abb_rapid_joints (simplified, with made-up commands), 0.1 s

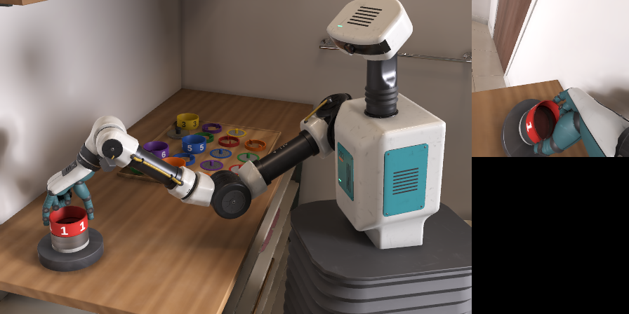R joints 63 -8 71 -2 -88 -6, 708 -151 899, 2 -1 -100, 99 16 2, 57, tips 15 -2 125, 15 94 125, 6 45 63, -10 43 56, -22 42 51. Torso joints 227. Base. Camera 556 929 1543, -20 -89 -42, -98 20 4
MoveAbsJ [62.8,-8.0,71.3,-2.5,-87.9,-5.6], v10, fine, tool0;
g_MoveTo 56.6;
Set_thumb [15.2,-2.0,124.7];
Set_index [15.1,94.1,125.4];
Set_middle [6.3,45.3,62.5];
Set_ring [-10.1,43.2,55.9];
Set_little [-21.9,41.9,50.8];
Set_torso [226.6];
Set_base [0.0,0.0,0.0];

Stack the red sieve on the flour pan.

MoveAbsJ [63.8,-7.9,71.4,-2.4,-88.9,-5.6], v50, fine, tool0;
g_MoveTo 64.5;
Set_thumb [15.2,-9.5,123.7];
Set_index [15.1,102.6,124.5];
Set_middle [6.3,44.8,65.0];
Set_ring [-10.1,42.3,57.3];
Set_little [-21.7,40.9,52.8];
Set_base [-0.2,-0.2,0.0];
